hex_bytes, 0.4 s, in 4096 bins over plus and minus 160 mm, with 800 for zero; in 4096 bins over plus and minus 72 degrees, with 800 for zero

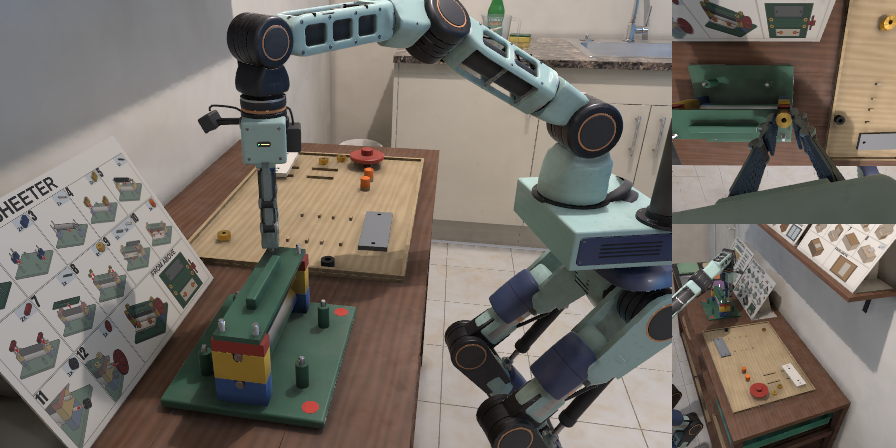R -104 393 794, -1 100 0, -8 0 100, 24. Base. Camera 548, 0 44 90, 100 1 0

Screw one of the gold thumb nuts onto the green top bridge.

8047FD839800800800EA9800800800
